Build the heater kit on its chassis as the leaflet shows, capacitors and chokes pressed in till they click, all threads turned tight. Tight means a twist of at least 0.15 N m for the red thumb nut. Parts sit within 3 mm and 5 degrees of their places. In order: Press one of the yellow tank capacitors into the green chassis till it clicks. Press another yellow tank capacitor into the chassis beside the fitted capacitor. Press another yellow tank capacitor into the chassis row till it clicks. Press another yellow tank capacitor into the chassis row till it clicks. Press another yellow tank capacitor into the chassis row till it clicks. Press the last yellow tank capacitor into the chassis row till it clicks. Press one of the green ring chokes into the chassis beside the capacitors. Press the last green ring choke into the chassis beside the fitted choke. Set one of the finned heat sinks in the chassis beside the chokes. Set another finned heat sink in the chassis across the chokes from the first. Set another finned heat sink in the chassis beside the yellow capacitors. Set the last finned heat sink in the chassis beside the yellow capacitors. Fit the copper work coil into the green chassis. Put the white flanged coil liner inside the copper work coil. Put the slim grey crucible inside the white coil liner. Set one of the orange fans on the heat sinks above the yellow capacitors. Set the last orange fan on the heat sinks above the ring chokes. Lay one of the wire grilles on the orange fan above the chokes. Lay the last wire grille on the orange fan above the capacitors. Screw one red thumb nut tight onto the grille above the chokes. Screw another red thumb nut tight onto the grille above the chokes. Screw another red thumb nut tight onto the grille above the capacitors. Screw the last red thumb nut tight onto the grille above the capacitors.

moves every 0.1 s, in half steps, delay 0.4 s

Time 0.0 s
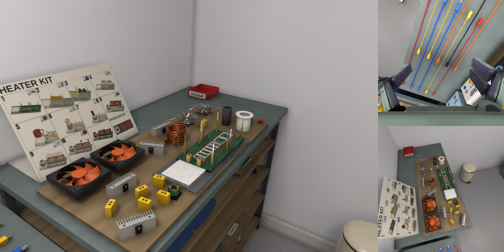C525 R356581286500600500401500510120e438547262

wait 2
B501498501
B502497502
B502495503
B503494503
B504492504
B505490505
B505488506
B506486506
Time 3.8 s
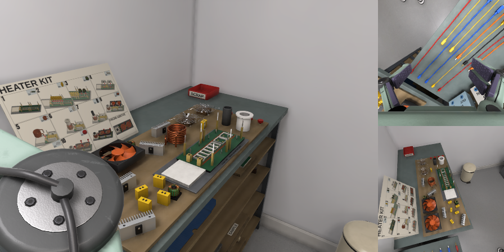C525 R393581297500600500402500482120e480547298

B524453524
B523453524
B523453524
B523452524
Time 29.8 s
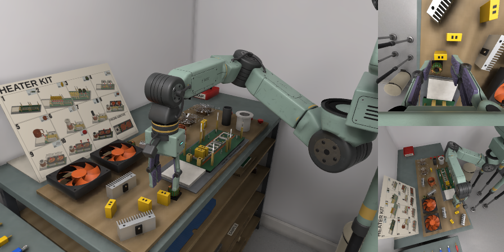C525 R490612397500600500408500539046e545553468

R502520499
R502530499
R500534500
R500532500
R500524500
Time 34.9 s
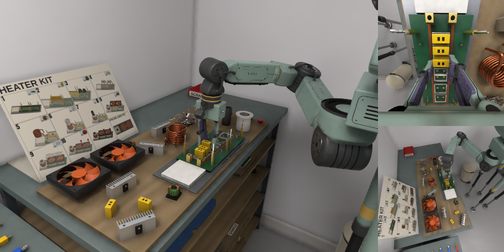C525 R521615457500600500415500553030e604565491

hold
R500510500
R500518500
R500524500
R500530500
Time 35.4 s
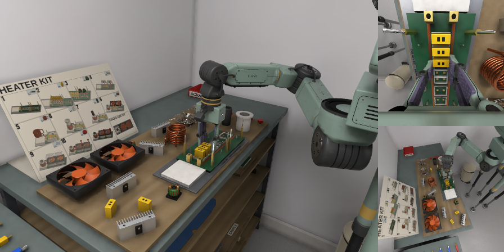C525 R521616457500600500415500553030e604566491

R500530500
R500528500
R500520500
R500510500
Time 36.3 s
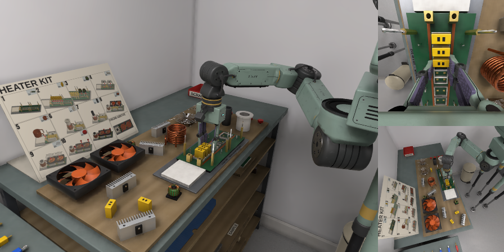C525 R521616457500600500415500553030e605566491

hold
hold
hold
hold
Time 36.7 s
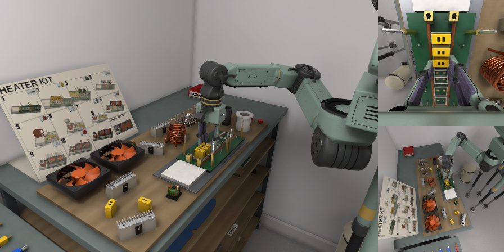C525 R521616457500600500415500553031e605566491

hold
hold
hold
R500482500
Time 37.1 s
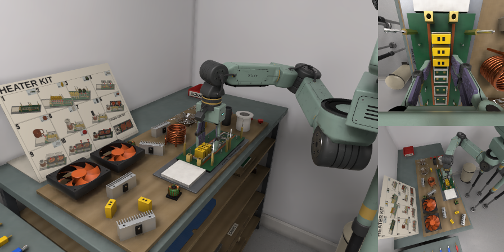C525 R521616457500600500415500553046e604566491

R500460500
R498434501
R501420506500506500500
R501424526500522500500
R502442550499540498500
R501466575499558498500
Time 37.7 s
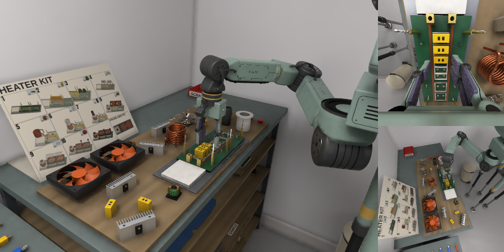C525 R521609457500600500415500553046e604563490

R502486592500570500500
R503506598500574500500
R502514601500578500500
R501524599502576499500
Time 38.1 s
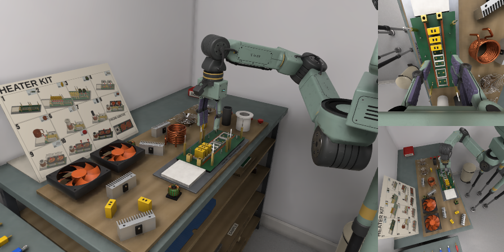C525 R521596466500600500432500573046e607555488

R502528597503576501500
R503534594503574501500
R503540594501572502500
R501542584500564500500
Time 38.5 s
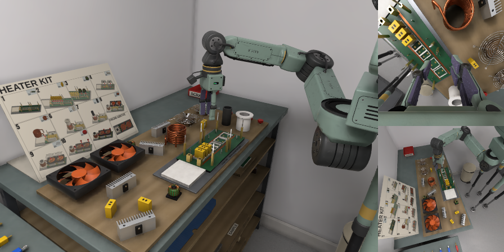C525 R522598487500600499478501598046e610554487

R501542571502554499500
R499536545502536499500
R500530527503522501500
R498518510
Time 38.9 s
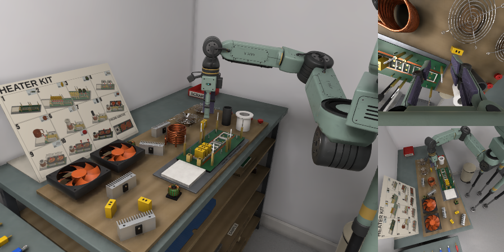C525 R522606506500600499529501596046e610556488

hold
R500500500500500500500
R500500500
R500504500
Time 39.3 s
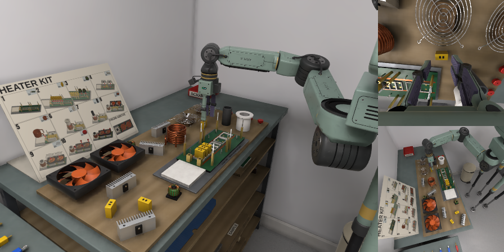C525 R522612512500600500546500589046e609558489

R502518499500498500500
R502532499500496500500
R500542500
R500540500
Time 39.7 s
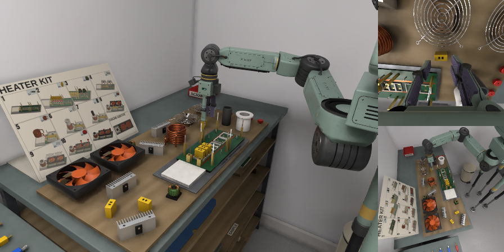C525 R522612512500600500546500589046e609558489

R500524500
R500508500
hold
hold
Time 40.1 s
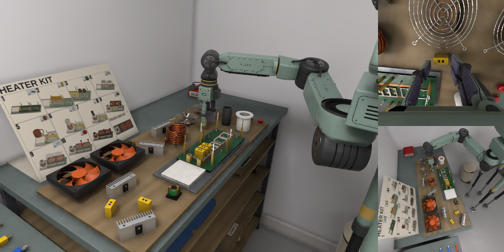C525 R523619512500600499544500590046e610561490

R500500500500500500475
hold
hold
hold
hold
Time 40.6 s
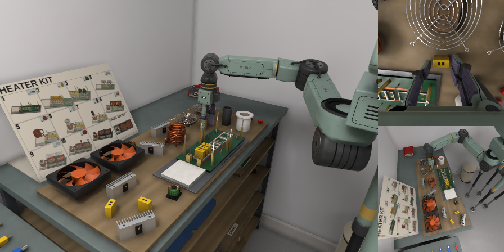C525 R523620512500600500544500590044e610562490

hold
hold
hold
hold
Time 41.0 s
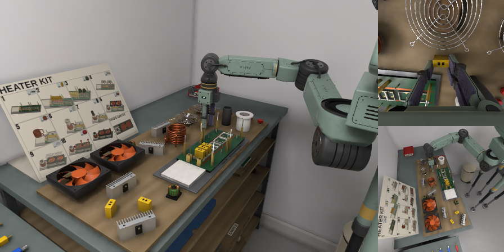C525 R523620512500600500544500590031e610562490

hold
hold
hold
R500482500
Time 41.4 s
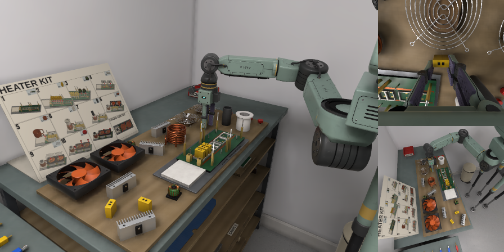C525 R523620512500600500544500590030e610562490

R500462496500496500500
R501434479500482500500
R502420459500466500500
R502416439500450500500e506472490
R502430426500440500500
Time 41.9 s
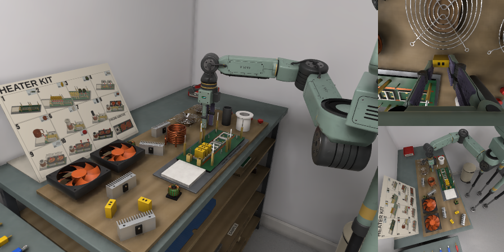C525 R523618512500600500544500590030e610560489

R502444417499430498500
R504452412499426498500
R503464410499424498500
R503476410497424499500
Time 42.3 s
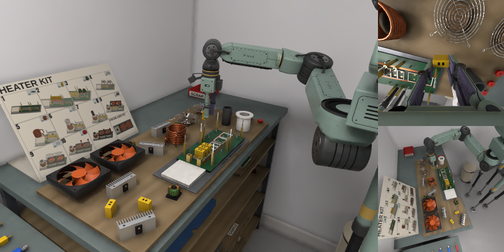C525 R523603503500600500519500598030e612554487

R503488405497420499500
R502502408497424499500
R502526412500428500500
R503548428500440500500
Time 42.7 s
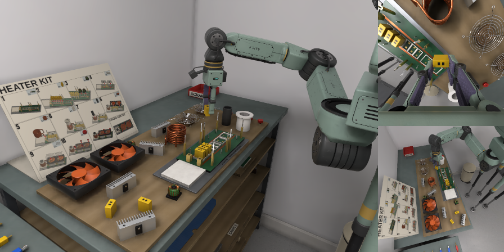C525 R524594485500600501467499594030e612553487

R501566451497458499500
R499572476497478499500
R500564491
R500546496
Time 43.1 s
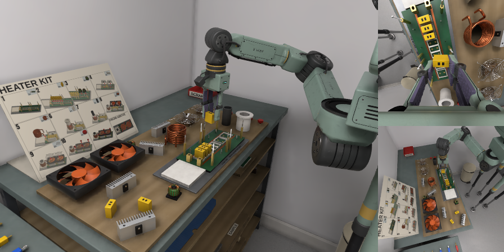C525 R524596467500600501424499565030e609558489

R500524500
hold
hold
hold
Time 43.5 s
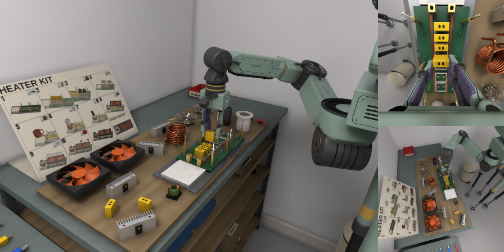C525 R524609462500600500415500553030e608565491

R500512500
R498524501
R498528501
R500522500
hold
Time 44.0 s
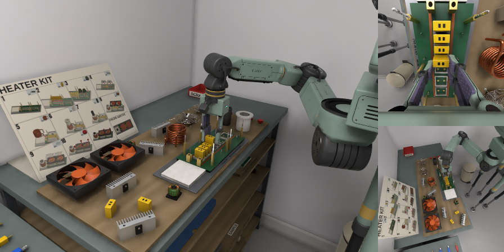C525 R524611462500600500415500553030e609566491

R500504500
hold
hold
R500510500
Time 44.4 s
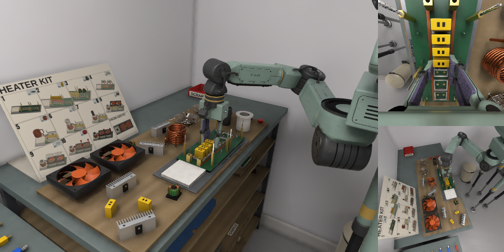C525 R524616462500600500415500553030e609568491

R500516500
R500524500
R500530500
hold
hold
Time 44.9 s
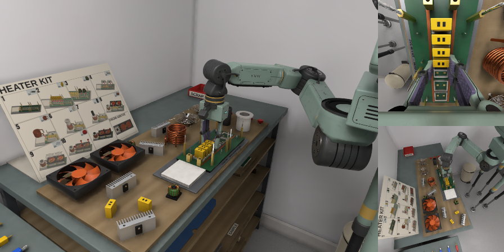C525 R524616462500600500415500553030e609568491

R500518500
R500508500
R500502500
R500496500
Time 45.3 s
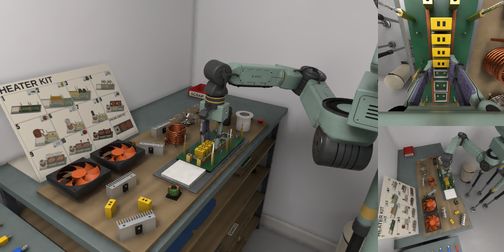C525 R524616462499600500415500553030e609568491

R500494500
hold
hold
R500494500500500500515
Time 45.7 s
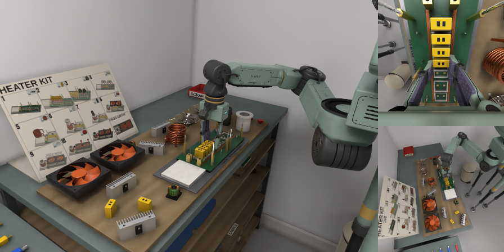C525 R524616462500600500415500553030e609568491

hold
hold
hold
hold
hold
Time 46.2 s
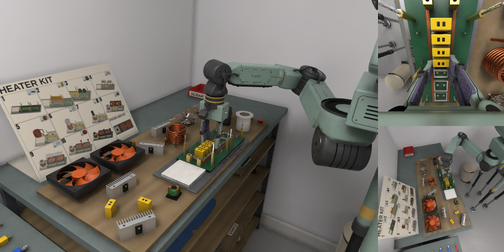C525 R524616462499600500416500554037e609567491

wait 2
R500484500
R500468500
R499454498
R497454493
R483460473499498498500
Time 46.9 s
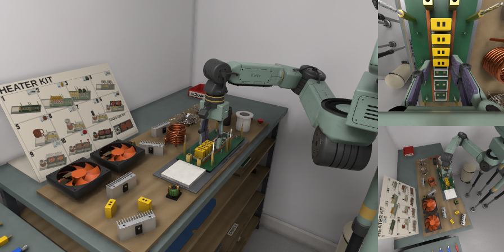C525 R524616462500600500415500553046e609567491

R469472449499496498500
R448482421500494500500
R438486403500494500500
R432492391500494500500
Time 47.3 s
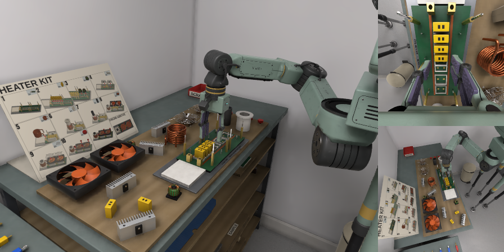C525 R524607461500600500415500553046e606562490

R429496385500494500500
R431500389501494502500
R431502389499494503500
R431506389499494503500
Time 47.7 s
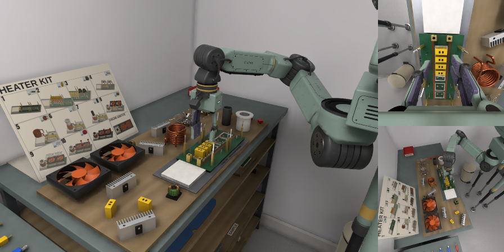C525 R513603444501600500413501550046e587556488

R428512388498494501500
R429516390498494501500
R434520394498494501500
R441524406499494503500
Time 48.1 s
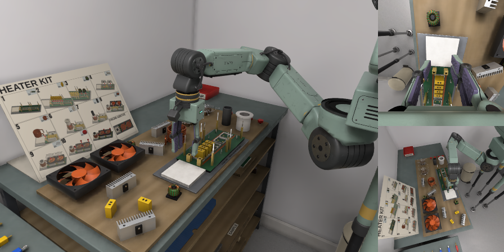C525 R499603421500600500411500546046e563551478

R451528426
R468530453499498503500
R482528476
R493518490
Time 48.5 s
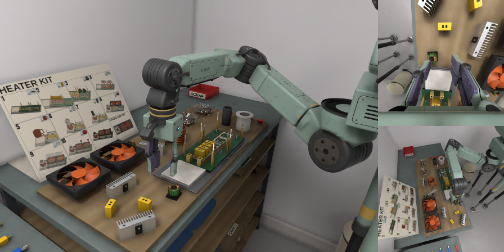C525 R485606398501600500409501542046e542551464

hold
hold
hold
R498518501
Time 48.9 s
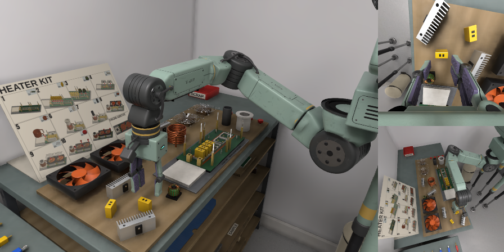C525 R479611389500600500409500541046e536553459

R498536501
R498544501
R498540501
R500524500
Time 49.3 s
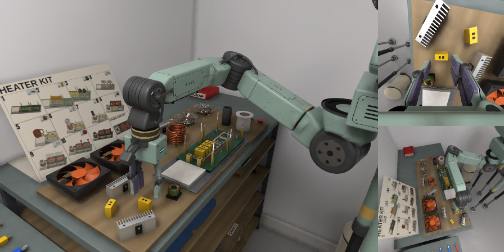C525 R479612389500600500409500541046e536553460

hold
hold
hold
R500500500500500500475
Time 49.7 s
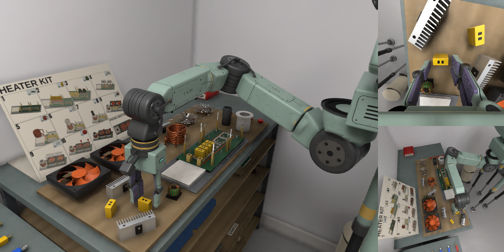C525 R479620389500600500409500541046e535557460

hold
hold
hold
hold
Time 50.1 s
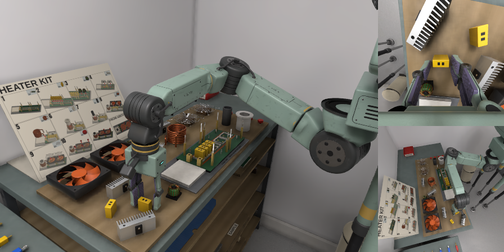C525 R479621389500600500409500541045e535557460

hold
hold
hold
hold
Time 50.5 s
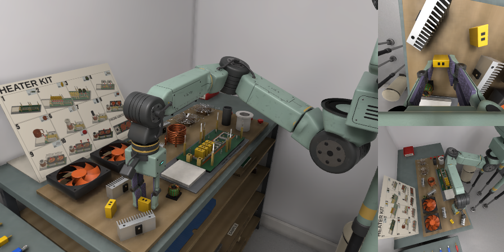C525 R479620389500600500409500541031e535557460

hold
hold
hold
R501484502
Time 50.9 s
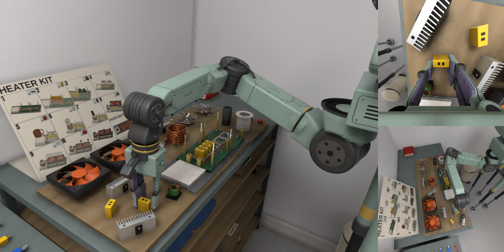C525 R479621389500600500409500541030e535557460

R503468507
R517456530
R534454557500502500500
R553456588500504500500
R566462606499506498500
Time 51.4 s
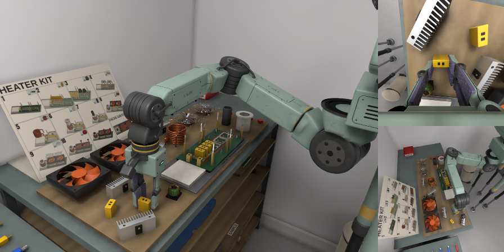C525 R479619390500600500409500541030e536555461

R572470612501506497500
R573476614501506497500
R572480616501506497500
R573482620499506498500
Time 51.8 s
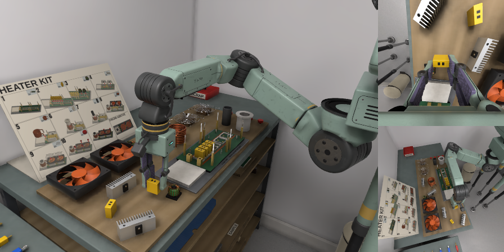C525 R487610403499600500410499543030e551552472

R572486618499506498500
R574488617502506499500
R574492617502506499500
R571496615501506497500
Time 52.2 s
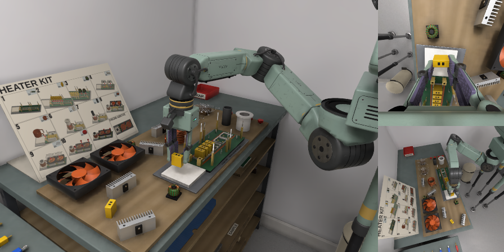C525 R502604426499600500412500547030e576553484

R563504603499506498500
R553510588
R535520559502502499500e554510496
R517530532502502499500e531490492
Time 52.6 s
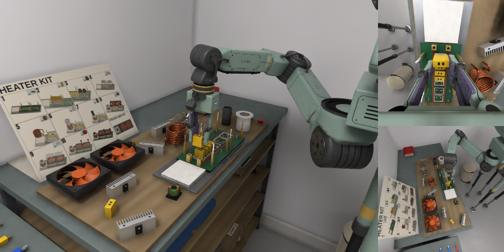C525 R517602450499600499414499550030e600558489

R506536513e517490494
R502536504
R500522500
R500510500
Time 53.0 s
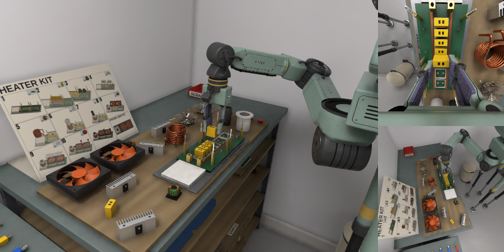C525 R526605466499600499415500552030e613560489

hold
hold
R502508499
R501516497
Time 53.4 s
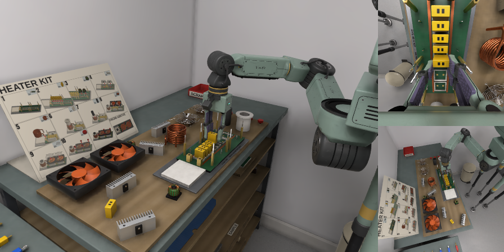C525 R527611467500600499415500553030e614561489

R501520497
R499520498
R500518500
R500514500
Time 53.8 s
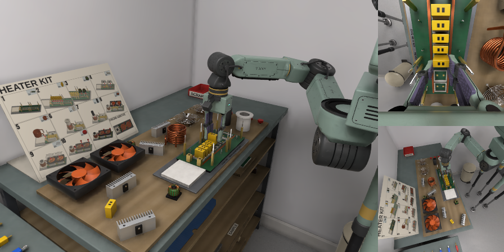C525 R527612467500600499415500553030e614562489

hold
R500504500
R500502500
hold
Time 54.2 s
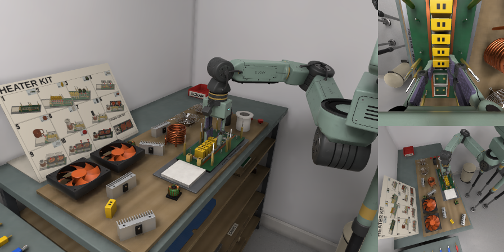C525 R527616466499600499415500553030e615563489

R500504500
R500510500
R500516500
R500524500
R500530500
R500530500
R500528500
